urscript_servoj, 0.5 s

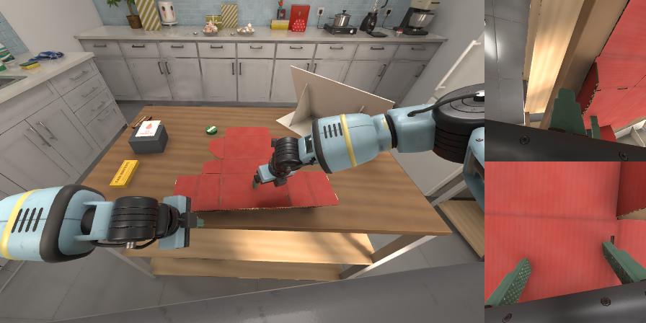R joints 115 30 -125 100 -109 49 -112, 531 -150 17, 32 7 -95, 21 -98 0, 99. L joints 94 45 -99 133 -133 63 1, 382 87 57, 33 -36 -87, 93 -4 37, 0. Torso joints 472. Base. Head -7 46. Camera 147 -9 533, 69 -8 -72, -11 -99 0
servoj([2.0075, 0.5221, -2.1750, 1.7465, -1.9104, 0.8616, -1.9514]) # right
rq_move(25) # right
servoj([1.6359, 0.7799, -1.7321, 2.3202, -2.3135, 1.0963, 0.0125]) # left
rq_move(255) # left
set_torso([0.472])
set_base([0.000, 0.000, 0.0000])
set_head([-0.1151, 0.8037])

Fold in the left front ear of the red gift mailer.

servoj([1.9865, 0.5209, -2.1816, 1.7303, -1.9034, 0.8426, -1.9727]) # right
rq_move(24) # right
servoj([1.6604, 0.7629, -1.7565, 2.1586, -2.2277, 0.9772, -0.1398]) # left
rq_move(186) # left
set_base([0.000, 0.000, 0.0002])
